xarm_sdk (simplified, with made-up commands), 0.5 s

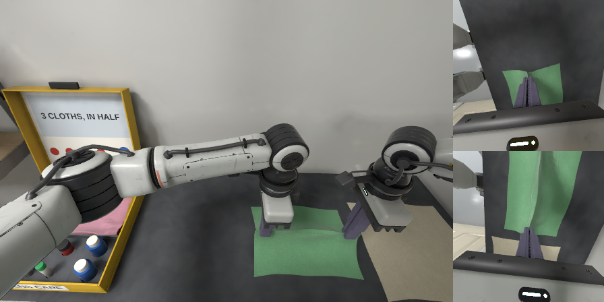R 433 -273 62, 0 -1 -100, 100 2 0, 2. L 429 -74 61, 0 0 -100, 100 2 0, 2. Base. Head 3 41. Camera 154 4 549, 75 4 -66, 5 -100 0
right.set_servo_cartesian([432.5, -273.3, 61.6, -179.9, 0.4, 91.0])
right.set_gripper_position(12)
left.set_servo_cartesian([429.0, -74.3, 61.0, 180.0, -0.2, 91.1])
left.set_gripper_position(13)
base.move(0.0, 0.0, 0.0)
head.move(2.9, 41.3)

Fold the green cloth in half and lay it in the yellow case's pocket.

right.set_servo_cartesian([431.9, -273.4, 90.3, -180.8, 0.1, 91.0])
right.set_gripper_position(3)
left.set_servo_cartesian([429.2, -74.5, 89.6, 179.3, -0.1, 91.0])
left.set_gripper_position(6)
